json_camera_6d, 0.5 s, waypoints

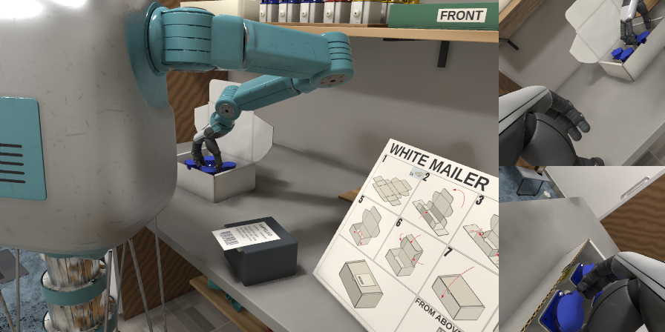R -114 -1 1161, 8 90 42, -72 -24 65, 62, tips 15 8 125, 22 85 125, 4 85 125. L -526 -113 1187, 13 90 42, -81 34 -47, 35, tips 15 -22 124, 21 -72 125, 4 -72 125. Base. Camera 1269, 2 -94 -33
{"right": {"position": [-0.114, -0.001, 1.161], "rotation": [-0.692, 0.358, -0.626, -0.717, -0.241, 0.654], "gripper": 0.062, "thumb": [0.015, 0.008, 0.125], "index": [0.022, 0.085, 0.125], "middle": [0.004, 0.085, 0.125]}, "left": {"position": [-0.526, -0.113, 1.187], "rotation": [0.566, 0.282, -0.775, -0.814, 0.336, -0.473], "gripper": 0.035, "thumb": [0.015, -0.022, 0.124], "index": [0.021, -0.072, 0.125], "middle": [0.004, -0.072, 0.125]}, "base": [0.000, 0.000, 0.000]}

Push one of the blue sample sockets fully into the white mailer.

{"right": {"position": [-0.114, 0.010, 1.164], "rotation": [-0.693, 0.359, -0.625, -0.716, -0.243, 0.655], "gripper": 0.058, "thumb": [0.015, 0.011, 0.125], "index": [0.022, 0.082, 0.125], "middle": [0.004, 0.082, 0.125]}, "left": {"position": [-0.526, -0.113, 1.187], "rotation": [0.566, 0.282, -0.775, -0.814, 0.336, -0.473], "gripper": 0.036, "thumb": [0.016, -0.022, 0.124], "index": [0.021, -0.072, 0.125], "middle": [0.004, -0.072, 0.125]}, "base": [0.000, 0.000, 0.000]}
